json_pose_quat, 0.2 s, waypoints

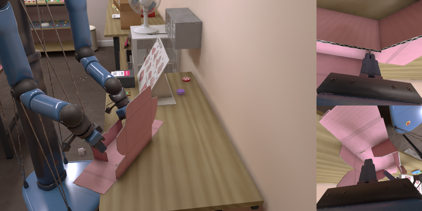R 475 -225 867, 13 45 -88, -95 32 3, 0. L 479 41 799, 51 0 -86, 0 100 0, 2. Base. Camera 1057 -952 1569, -37 79 -50, 91 42 -1
{"right": {"position": [0.475, -0.225, 0.867], "rotation": [0.187, -0.565, 0.789, 0.151], "gripper": 0.000}, "left": {"position": [0.479, 0.041, 0.799], "rotation": [0.263, 0.000, 0.965, 0.000], "gripper": 0.002}, "base": [0.000, 0.000, 0.000]}

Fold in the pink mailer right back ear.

{"right": {"position": [0.505, -0.265, 0.864], "rotation": [0.211, -0.516, 0.813, 0.166]}, "left": {"position": [0.480, 0.042, 0.792], "rotation": [0.251, 0.000, 0.968, 0.002], "gripper": 0.000}}
